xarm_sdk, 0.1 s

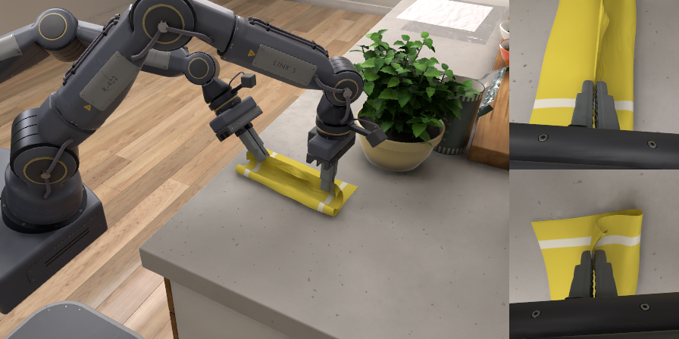R 352 -637 34, 0 0 -100, -99 11 0, 2. L 372 -476 37, -7 -69 -72, -99 11 0, 2. Camera -377 -879 612, 71 40 -58, 49 -87 0
right.set_servo_cartesian([352.2, -636.7, 34.0, -180.0, 0.3, -96.0])
right.set_gripper_position(19)
left.set_servo_cartesian([372.3, -475.7, 36.8, -179.7, -44.1, -96.3])
left.set_gripper_position(19)

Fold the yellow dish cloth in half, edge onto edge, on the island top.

right.set_servo_cartesian([373.2, -639.7, 24.3, -179.8, -0.1, -96.0])
right.set_gripper_position(313)
left.set_servo_cartesian([400.2, -476.6, 27.3, -179.9, -44.0, -96.1])
left.set_gripper_position(312)
